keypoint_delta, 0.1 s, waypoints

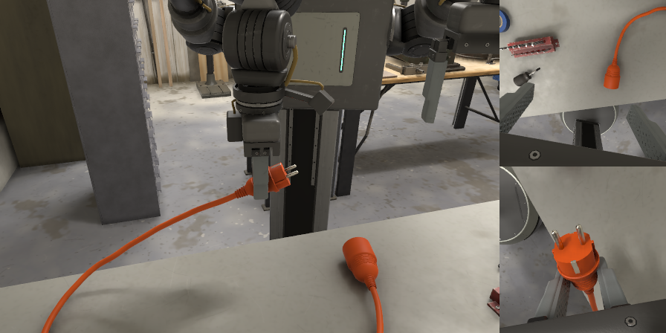R 11 285 486, 0 100 0, 4 0 -100, 31. L 277 155 426, 0 100 0, -99 0 13, 110. Camera 451, -1 46 89, 100 2 0

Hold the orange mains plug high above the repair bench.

R479600502501501488500501513 L500500500
